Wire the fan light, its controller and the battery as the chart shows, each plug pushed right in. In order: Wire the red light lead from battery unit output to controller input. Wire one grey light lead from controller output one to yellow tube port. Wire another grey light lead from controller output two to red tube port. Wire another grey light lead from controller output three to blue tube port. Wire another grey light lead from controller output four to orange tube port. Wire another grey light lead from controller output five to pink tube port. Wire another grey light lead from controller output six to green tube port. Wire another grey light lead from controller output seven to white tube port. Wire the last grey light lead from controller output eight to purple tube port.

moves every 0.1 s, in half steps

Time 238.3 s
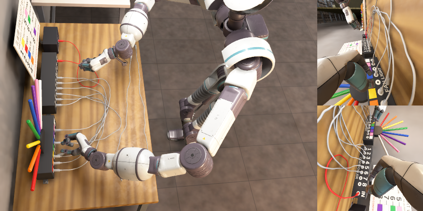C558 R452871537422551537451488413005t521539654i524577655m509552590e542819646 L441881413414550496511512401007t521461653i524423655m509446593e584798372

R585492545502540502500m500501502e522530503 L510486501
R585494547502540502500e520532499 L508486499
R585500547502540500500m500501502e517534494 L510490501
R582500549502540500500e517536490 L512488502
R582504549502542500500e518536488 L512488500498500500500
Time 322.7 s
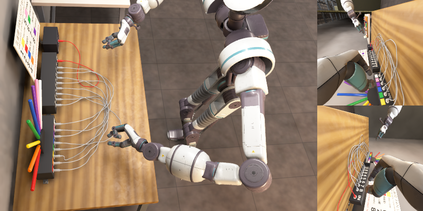C558 R478862568415550483513488402006t521539654i524577655m509554593e584795687 L497862419414550493515512402006t521461653i524423655m509446592e638786355

done
